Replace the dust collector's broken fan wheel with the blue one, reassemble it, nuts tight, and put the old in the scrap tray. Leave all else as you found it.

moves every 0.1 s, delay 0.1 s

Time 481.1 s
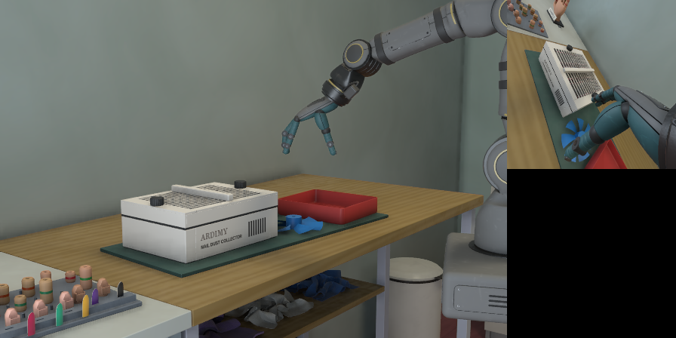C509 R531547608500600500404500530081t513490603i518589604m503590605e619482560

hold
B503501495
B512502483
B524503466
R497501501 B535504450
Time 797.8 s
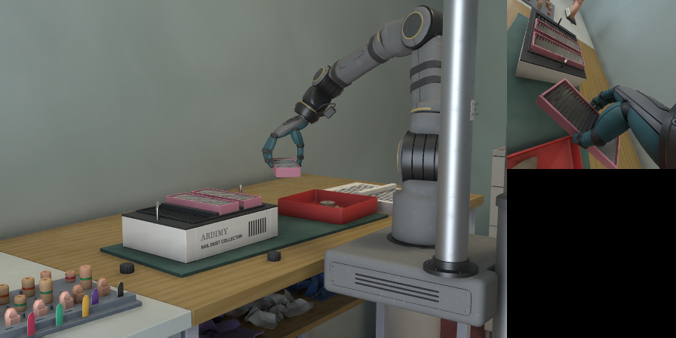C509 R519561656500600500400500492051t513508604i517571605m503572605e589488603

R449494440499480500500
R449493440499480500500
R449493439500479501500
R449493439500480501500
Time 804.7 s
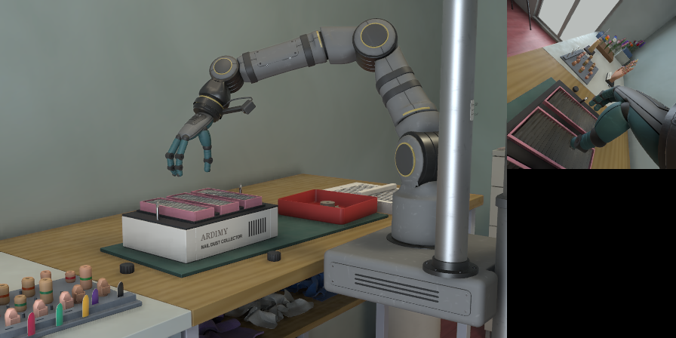C509 R473555601499600500425499434062t512502605i518577605m503577605e564494609

R554510555500520499500
R555512555500520499500
R555513555500520499500
R555513555500520499500
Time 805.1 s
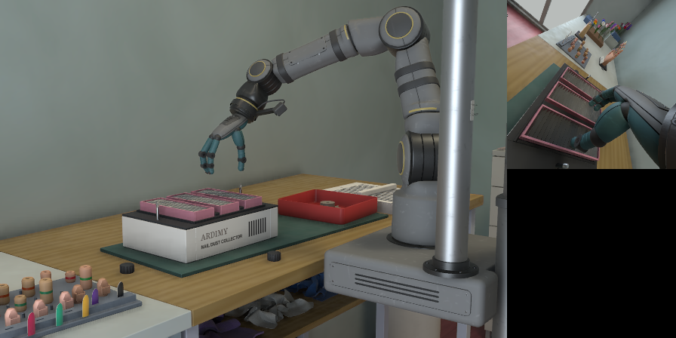C509 R489558617499600500413499450062t512502605i518577605m503577605e578488604

R555513555500520499500
R555513555500520499500
R555513555500520500500
R555512555500520500500
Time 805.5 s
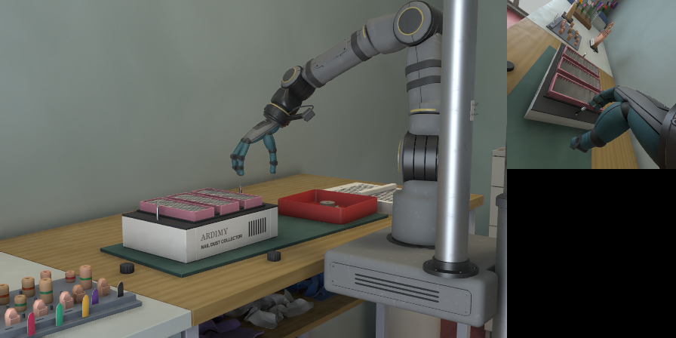C509 R506562633500600500405500469062t512502605i518577605m503577605e585485598

R555512555500520499500
R555512555500520499500
R555513555500520499500
R555513556500520499500
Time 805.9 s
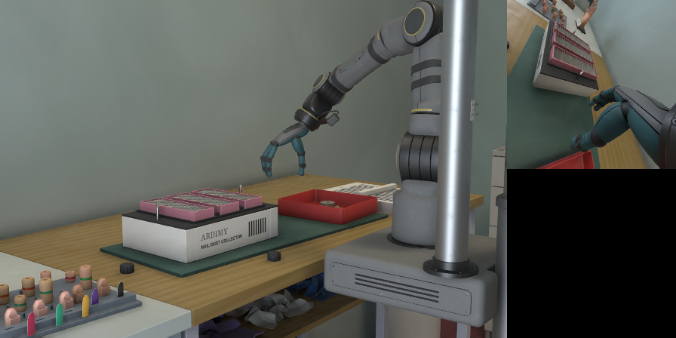C509 R522565649500600499401499490062t512502605i518577605m503577605e589485597

R554512555501520500500
R554512555501520500500
R554512555501520499500e522512519
R555513555500520499500
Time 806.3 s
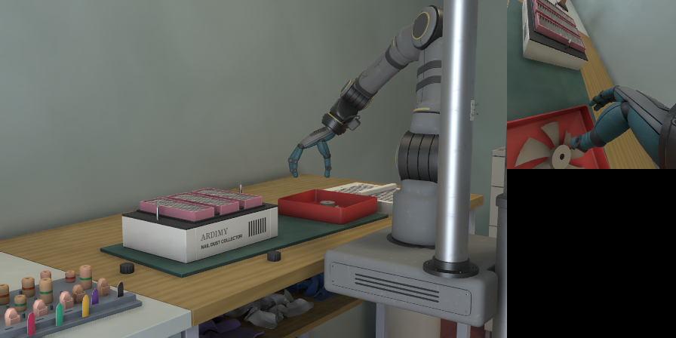C509 R539569666499600500401499511062t512502605i518577605m503577605e594488602

R555513555500520499500
R555513555500520500500
R554513555500520500500
R554513555500520499500
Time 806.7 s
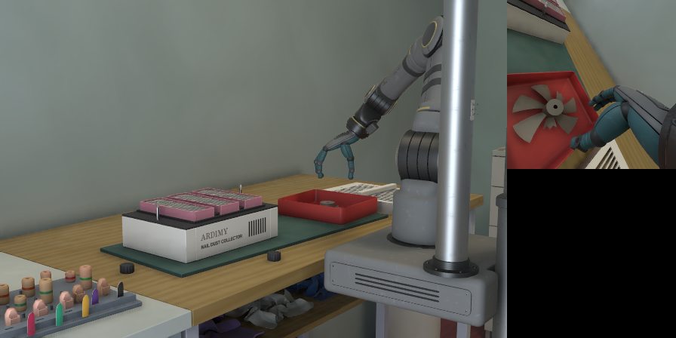C509 R556573682500600499405500531062t512502605i518577605m503577605e601492608

R554513555500520499500
R553513554501520499500
R551512551501519499500
R546511546501518499500
